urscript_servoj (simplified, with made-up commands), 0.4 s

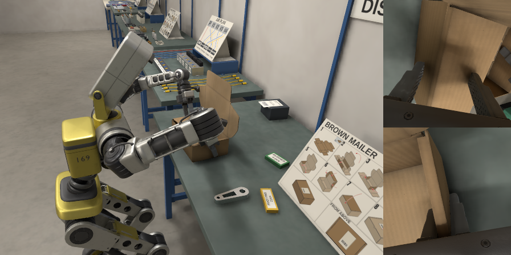R joints 122 25 -120 112 -90 62 -96, 455 -77 24, 37 1 -93, 2 -100 0, 9. L joints 85 54 -67 103 -69 86 -129, 435 160 90, 1 -50 -86, 1 -86 50, 64. Torso joints 231. Base. Camera -36 -1000 724, 34 81 -48, 93 -38 1
right: servoj([2.1318, 0.4337, -2.0961, 1.9518, -1.5709, 1.0887, -1.6825])
right: rq_move(233)
left: servoj([1.4805, 0.9506, -1.1682, 1.7964, -1.2081, 1.4961, -2.2457])
left: rq_move(106)
set_torso([0.231])
set_base([0.000, 0.000, 0.0000])

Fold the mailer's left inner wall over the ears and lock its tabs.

right: servoj([2.1251, 0.4332, -2.1098, 1.9573, -1.5942, 1.0755, -1.6713])
right: rq_move(234)
left: servoj([1.6309, 0.7562, -1.3493, 1.8129, -1.4463, 1.6899, -2.0532])
left: rq_move(137)
set_base([0.000, 0.000, -0.0001])
